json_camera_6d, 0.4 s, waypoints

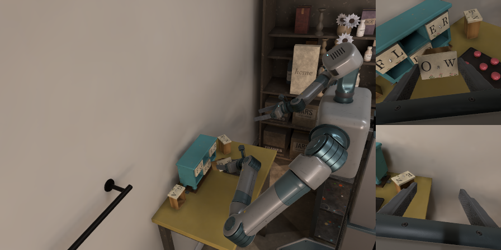R 454 -64 1824, -73 21 65, 48 -51 71, 98. L 210 219 1571, -34 12 93, 90 -26 36, 87. Base. Camera 1199, -11 -84 -53
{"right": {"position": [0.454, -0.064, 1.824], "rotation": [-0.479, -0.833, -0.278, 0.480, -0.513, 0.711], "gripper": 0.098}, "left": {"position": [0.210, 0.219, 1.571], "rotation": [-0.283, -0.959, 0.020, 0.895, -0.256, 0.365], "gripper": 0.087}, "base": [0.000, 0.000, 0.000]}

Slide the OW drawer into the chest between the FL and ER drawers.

{"right": {"position": [0.454, -0.064, 1.825], "rotation": [-0.479, -0.833, -0.278, 0.481, -0.514, 0.710], "gripper": 0.098}, "left": {"position": [0.214, 0.216, 1.578], "rotation": [-0.246, -0.886, -0.394, 0.651, -0.452, 0.610], "gripper": 0.077}, "base": [0.000, 0.000, 0.000]}
